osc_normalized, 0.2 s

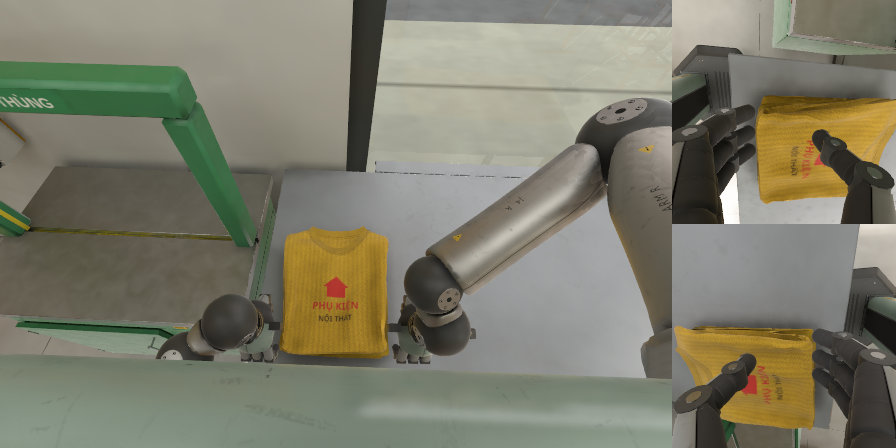R 275 -144 178, 20 0 -98, -98 -1 -20, 58, tips 0 -38 145, 23 37 147, 0 37 147, -23 37 147. L 267 158 174, 18 0 -98, 98 0 18, 58, tips 0 39 145, 23 -37 147, 0 -37 147, -23 -37 147. Base. Head 2 58. Camera 121 2 848, 53 2 -85, 4 -100 0

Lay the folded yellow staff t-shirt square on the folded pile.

[0.033, -0.067, 0.052, 0.001, 0.015, 0.000, -0.06, 0.000, -0.020, 0.000, 0.000, 0.014, 0.000, 0.000, 0.014, 0.000, 0.000, 0.013, 0.000, 0.025, 0.050, 0.050, 0.001, 0.025, -0.011, -0.05, 0.000, 0.012, 0.000, 0.000, -0.018, 0.000, 0.000, -0.013, 0.000, 0.000, -0.018, 0.000, 0.000, 0.000, 0.000, 0.000, 0.000]
